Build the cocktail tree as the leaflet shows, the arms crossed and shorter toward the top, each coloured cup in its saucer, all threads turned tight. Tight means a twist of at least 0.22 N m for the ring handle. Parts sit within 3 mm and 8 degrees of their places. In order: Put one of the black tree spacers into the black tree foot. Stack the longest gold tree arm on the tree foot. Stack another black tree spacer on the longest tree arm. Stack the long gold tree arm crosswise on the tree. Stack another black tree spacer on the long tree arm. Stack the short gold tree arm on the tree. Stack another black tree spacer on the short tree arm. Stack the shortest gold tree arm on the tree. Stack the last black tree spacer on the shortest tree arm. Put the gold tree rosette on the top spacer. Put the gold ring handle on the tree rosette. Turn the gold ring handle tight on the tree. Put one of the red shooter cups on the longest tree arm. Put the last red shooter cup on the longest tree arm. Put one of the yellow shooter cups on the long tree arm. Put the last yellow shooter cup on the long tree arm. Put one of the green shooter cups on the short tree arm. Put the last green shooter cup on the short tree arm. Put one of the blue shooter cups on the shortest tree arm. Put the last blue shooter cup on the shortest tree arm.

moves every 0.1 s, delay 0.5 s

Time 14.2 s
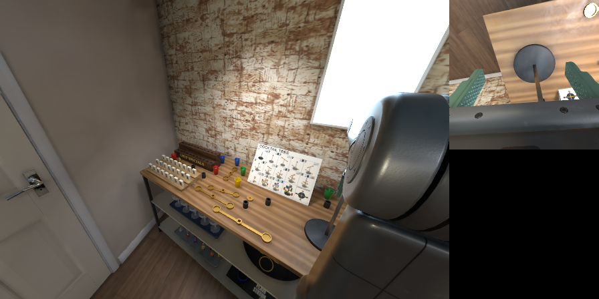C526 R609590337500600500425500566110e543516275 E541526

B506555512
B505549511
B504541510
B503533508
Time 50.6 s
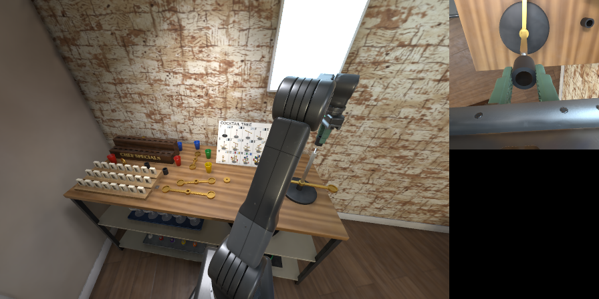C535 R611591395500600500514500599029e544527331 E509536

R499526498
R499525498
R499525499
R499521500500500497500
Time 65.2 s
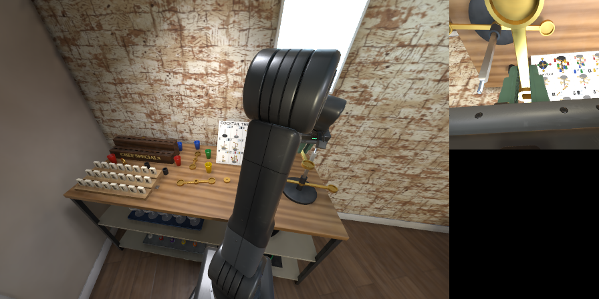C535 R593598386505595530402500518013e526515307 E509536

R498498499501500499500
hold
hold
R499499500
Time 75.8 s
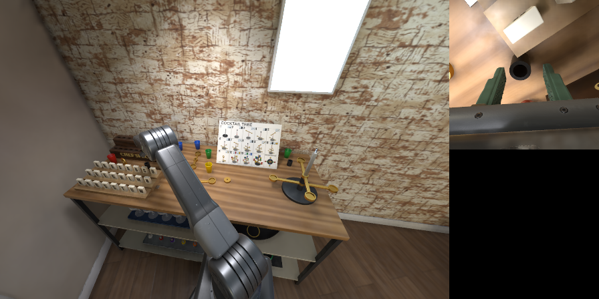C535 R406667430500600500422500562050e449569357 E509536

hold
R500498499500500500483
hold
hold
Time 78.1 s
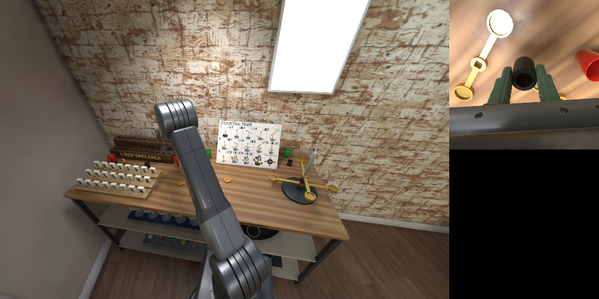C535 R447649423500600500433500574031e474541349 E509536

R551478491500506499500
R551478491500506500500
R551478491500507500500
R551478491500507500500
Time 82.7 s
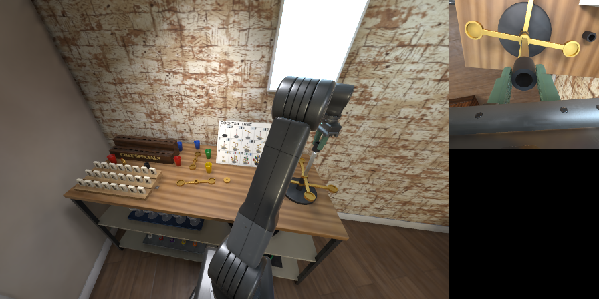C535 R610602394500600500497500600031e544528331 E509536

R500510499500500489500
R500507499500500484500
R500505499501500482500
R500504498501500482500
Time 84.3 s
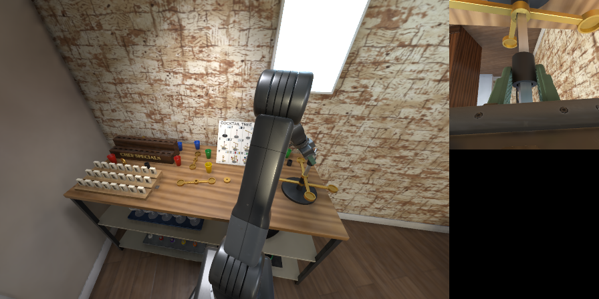C535 R611622395568573501498500600030e533524331 E509536

R500520498500500501500
R500513498500501501518
hold
hold
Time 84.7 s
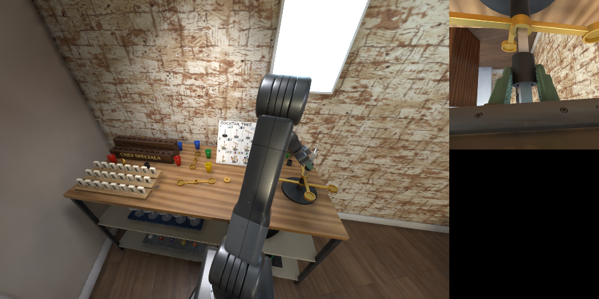C535 R611632395569573502497500600030e536528337 E509536

R500500499
hold
hold
hold
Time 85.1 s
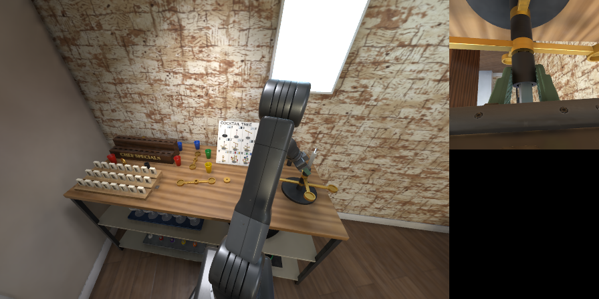C535 R611639394568573502498500600037e538530340 E509536

R495494499
R490489499
R483481498
R477476499500500500486
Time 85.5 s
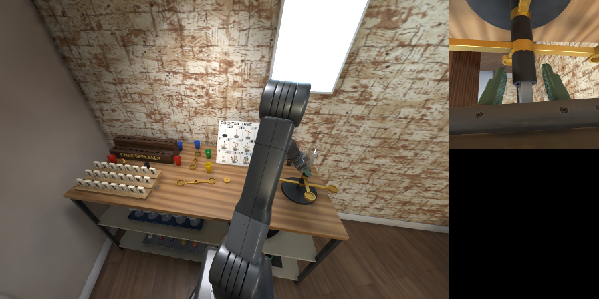C535 R612639394568573501498500600048e538531340 E509536

R472478499
R469486501499499501500
R461497502499499502500
R452506503500500503500
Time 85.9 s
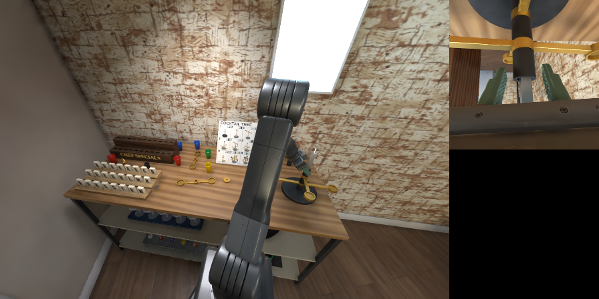C535 R608635394568573501498500600048e535528338 E509536

R447511504500500504500
R446513505500499505500
R446514504500499505500
R446514504500500505500
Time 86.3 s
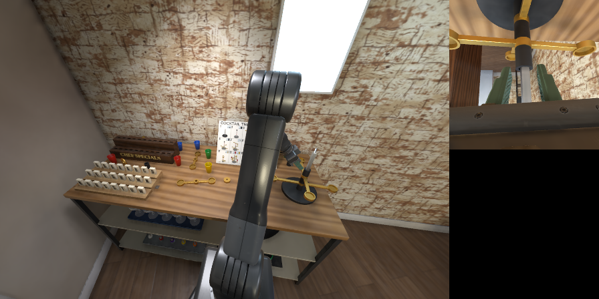C535 R594629395567574501497501600034e526524333 E509536

R445514505500500505500
R445514505500499505500
R446514504500499505500
R446514504500499505500
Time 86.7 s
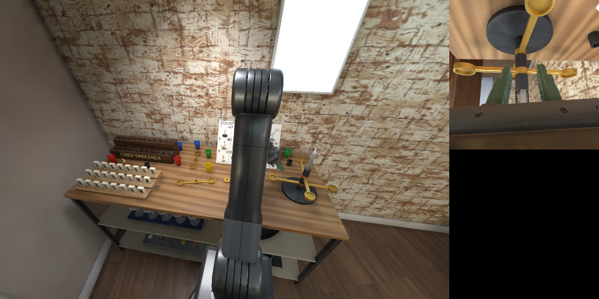C535 R571634397562578502496500600034e517524334 E509536

R446513505500499505500
R446513505500500505500
R446513505500500505500
R446514505499499505500
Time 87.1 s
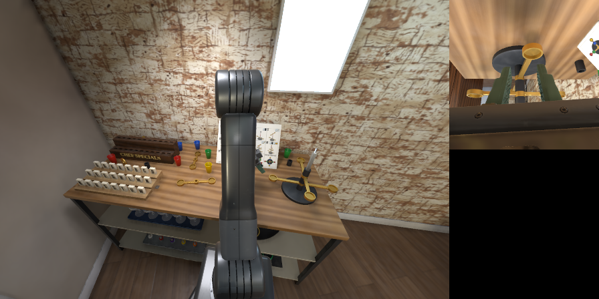C535 R548640399557582503495500600034e508525337 E509536

R446514505499499505500
R446514504500499505500
R446513504500499505500
R446513504500500505500
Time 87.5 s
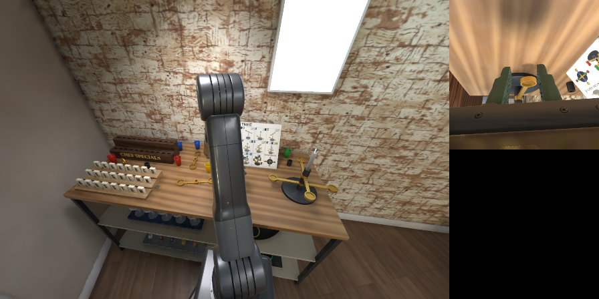C535 R522647402551586503494500600034e497527340 E509536

R446513505500500505500
R446513505500499505500
R447513504500499505500
R447513504500499505500
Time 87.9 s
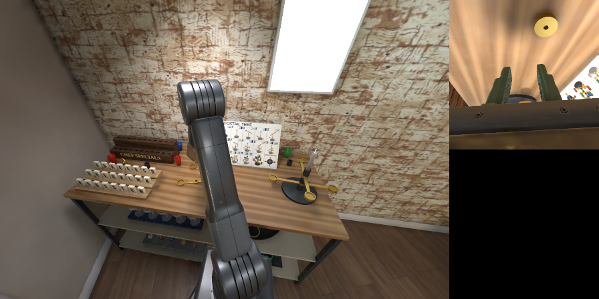C535 R498653404545589503493500600034e486532343 E509536

R447513505500499505500
R447513505499500505500
R452512504499500505500
R459510503500499504500
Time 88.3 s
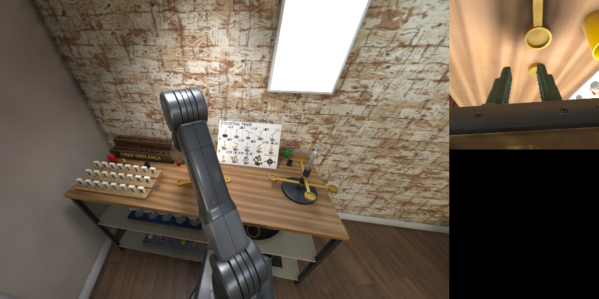C535 R477658406540592503492500600034e474538345 E509536

R471506501500499503500
R483503501
R493501500
R498500499501500501500
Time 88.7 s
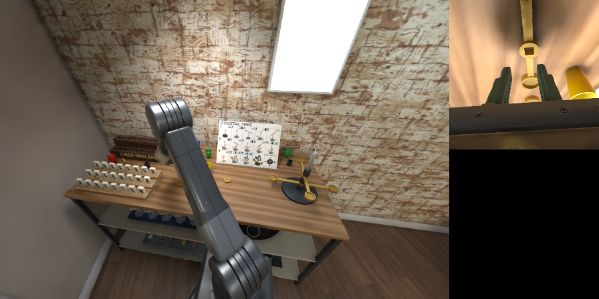C535 R453665409533594502491501600034e463545347 E509536

hold
hold
hold
hold
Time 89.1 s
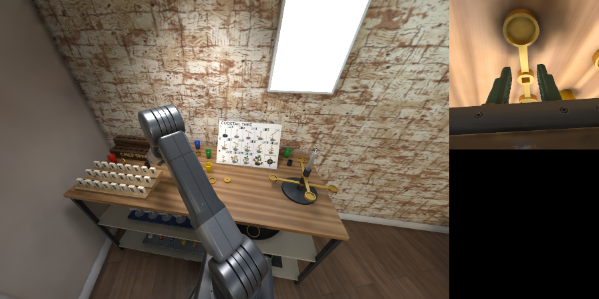C535 R446666409532595502491501600034e459549347 E509536

R502499500
R504499500
hold
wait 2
R503503499
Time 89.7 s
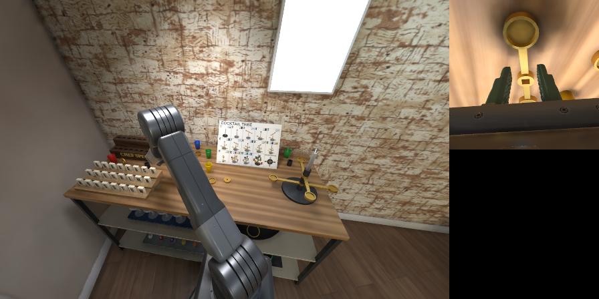C535 R446666409531595503491500600034e459548347 E509536

R505508498500501500491
R505515498
R504519499
R503517499
R501512499
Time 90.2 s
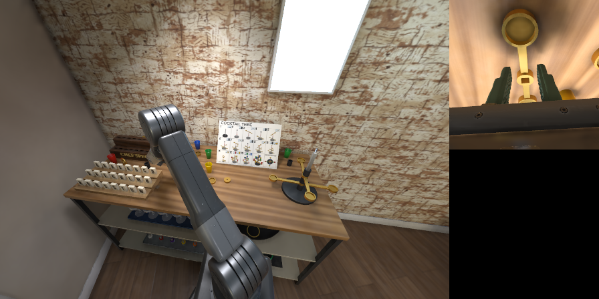C535 R447667409531595503491500600034e460548347 E509536

R500505499
R500501499
hold
R501499499500500500475
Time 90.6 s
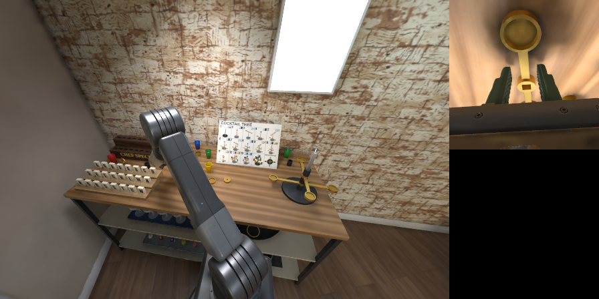C535 R449674409531595503492500600025e458552350 E509536

hold
hold
hold
hold
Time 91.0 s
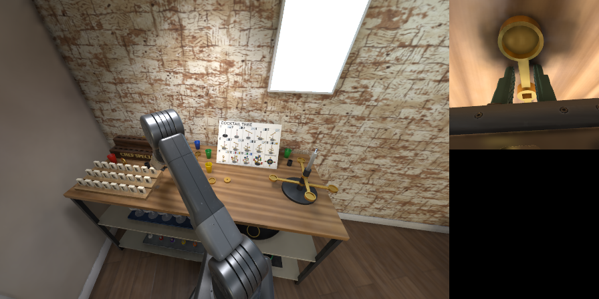C535 R448676409531595503492500600025e458553351 E509536

hold
R501493499
R503487498
R510479495500501500500
R519474492
R532473486500502500500
R541475482500503500500
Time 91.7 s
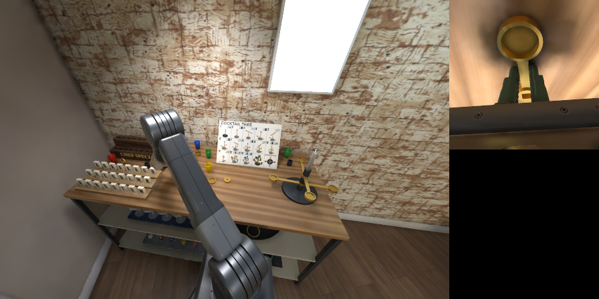C535 R449675409531595503492500600013e458552350 E509536

R546476480500503500500
R546475480500503499500
R546475480500503499500
R546475480500503499500
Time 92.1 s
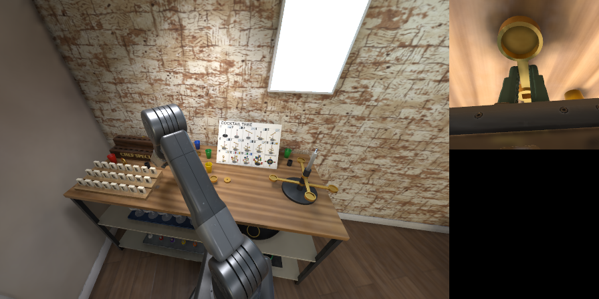C535 R456666406531595502493500600013e465544346 E509536

R547475479500503499500
R547476479500503499500
R547476481500503500500
R547475483500504500500
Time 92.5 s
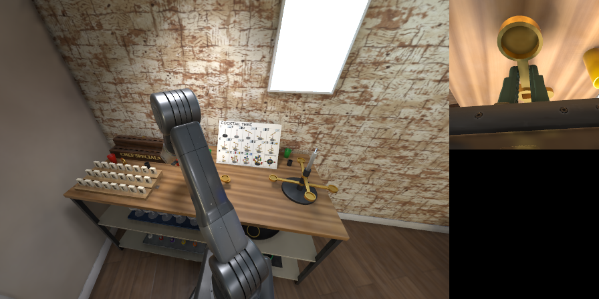C535 R476656398531595501498500600013e478532338 E509536

R547475485499504499500
R548475488499503499500
R549475490500503499500
R549474492500503499500
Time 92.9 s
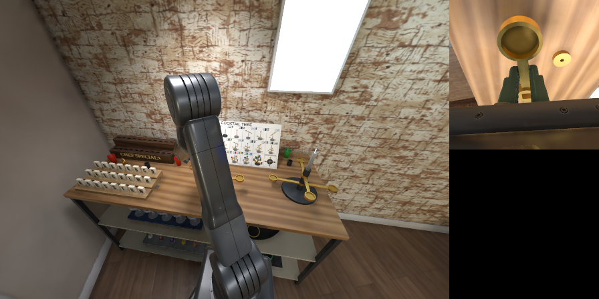C535 R493647390531595500501500600013e491523328 E509536

R549474494500503499500
R549474496500503499500
R549475498500503499500
R549475500500503499500
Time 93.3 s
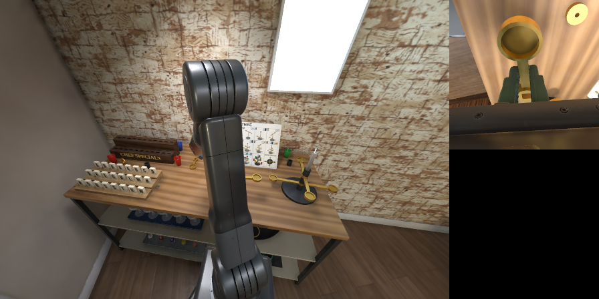C535 R513636385530595498507500600013e502517318 E509536

R550475501500503499500
R550474502500503499500
R549475504500503499500
R549475505500503499500
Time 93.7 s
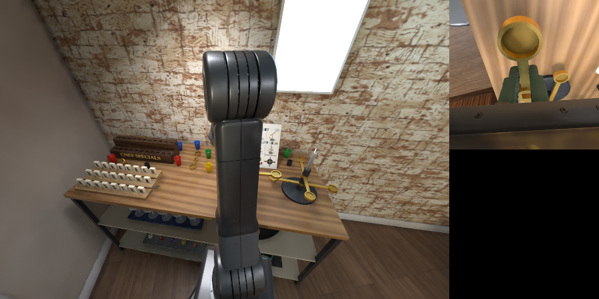C535 R537624382530595496512500599013e510515311 E509536

R550475506500503499500
R550475506500503499500
R549475507500503499500
R548476506500503499500
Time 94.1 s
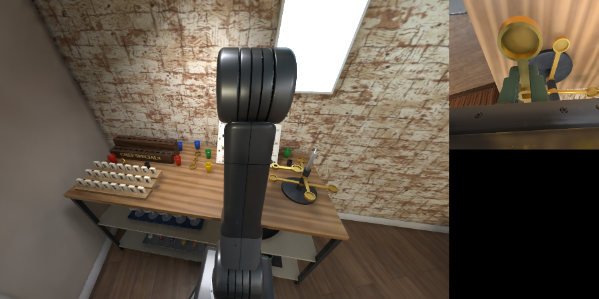C535 R558614383530595495516500599013e514514309 E509536

R544477505500503499500
R537480504500503500500
R526486503
R516491501500501499500
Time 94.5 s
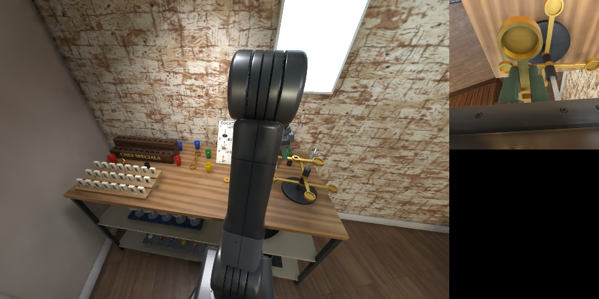C535 R579604385530595494521500598013e520516313 E509536

R506495500
R501498499
hold
R499499499
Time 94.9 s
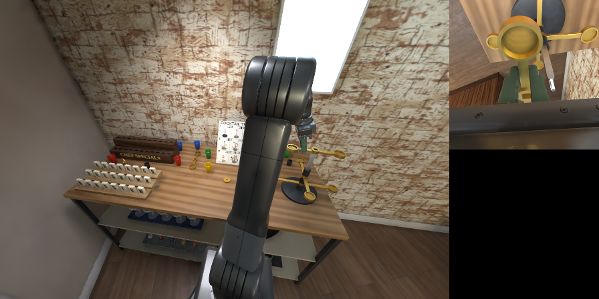C535 R595596387529595492524500597013e526518319 E509536

hold
hold
R498499499
R497499499
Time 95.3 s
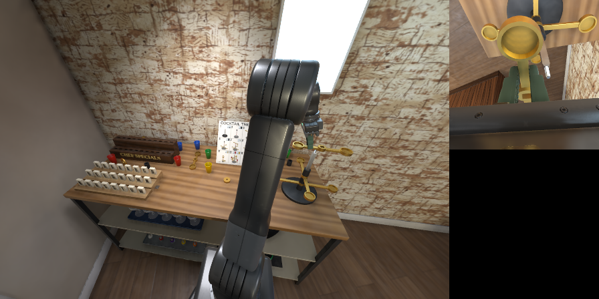C535 R597595388530595492525500597013e527518319 E509536

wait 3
R501499505
R502501511
R504502518
R504504521
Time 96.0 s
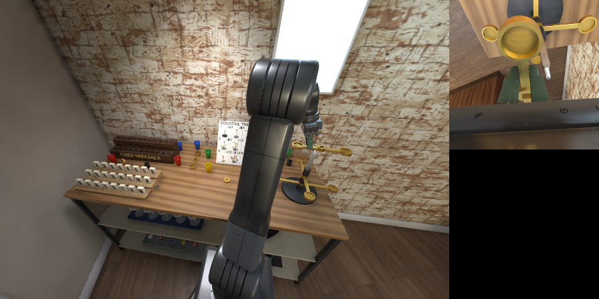C535 R597595388530595492525500597013e527518319 E509536

R503510517
R502517509
R500519502
R499519499
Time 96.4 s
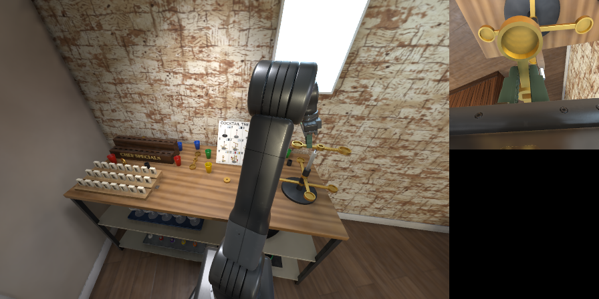C535 R598596393530595492525500597013e529520323 E509536

R499517499
R500516499
R500518499
R499524499
